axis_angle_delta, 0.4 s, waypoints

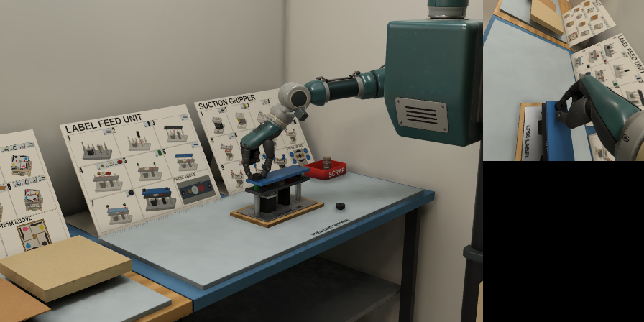R 547 -7 133, 1 0 -100, 50 86 0, 9, tips 14 29 124, 15 63 125, 6 44 64, -10 41 57, -21 41 52. Base. Camera -529 1175 597, 67 -70 -26, -72 -69 0

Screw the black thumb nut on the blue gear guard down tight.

position: -0.1 -0.1 0.0; rotation: 0.01 0.00 -1.00 40.3; gripper: 0.0; thumb: 0.3 1.4 -0.4; index: 0.2 -1.6 -0.5; middle: 0.0 0.1 -0.1; ring: 0.0 0.1 -0.1; little: 0.0 0.1 -0.1
base: -0.1 -0.1 0.0
